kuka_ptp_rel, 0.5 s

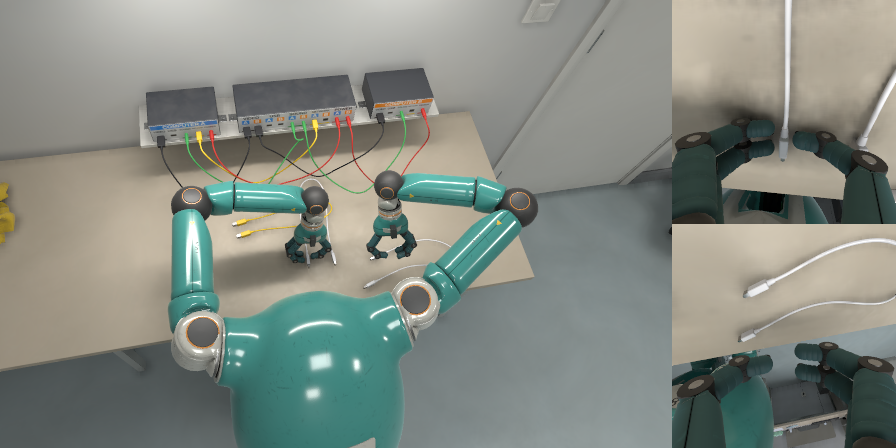R joints 122 91 -91 134 -59 93 -19, 283 -266 96, -45 -10 -89, -4 -99 14, 21, tips 0 -20 129, 12 18 131, -12 18 131. L joints 115 29 -83 100 -76 85 2, 350 -49 2, -27 8 -96, -4 -100 -7, 17, tips 0 17 129, 12 -17 130, -12 -17 131. Torso joints 360. Base. Camera -191 109 1347, 42 -17 -89, -19 -98 10

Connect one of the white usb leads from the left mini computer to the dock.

R: PTP_REL {A1 2.13, A2 0.14, A3 -1.91, A4 0.09, A5 0.36, A6 -0.31, A7 -0.21}
R: GRIP(20.6)
L: PTP_REL {A1 1.37, A2 0.41, A3 -0.50, A4 0.40, A5 1.16, A6 -0.47, A7 0.06}
L: GRIP(1.7)
L: SET_thumb({thumb_x 0.0, thumb_y -2.7, thumb_z 0.0})
L: SET_index({index_x 0.0, index_y 5.0, index_z -0.3})
L: SET_middle({middle_x 0.0, middle_y 6.3, middle_z 0.1})
SET_torso({t1 -1.8})
